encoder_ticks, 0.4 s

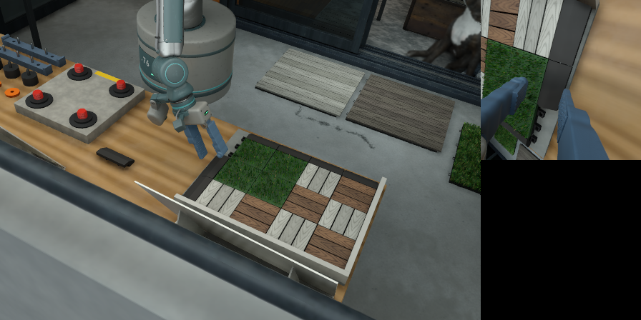R joints -48 44 114 67 24 146, 327 463 62, -14 40 -91, 29 -86 -42, 53. Torso joints 277. Base. Camera 963 1145 919, -55 -48 -68, -71 70 8
1504,2543,3344,2813,2317,3711,53,277,0,0,2048

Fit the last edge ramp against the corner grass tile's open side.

1553,2558,3267,2526,2449,3692,53,277,0,0,2048
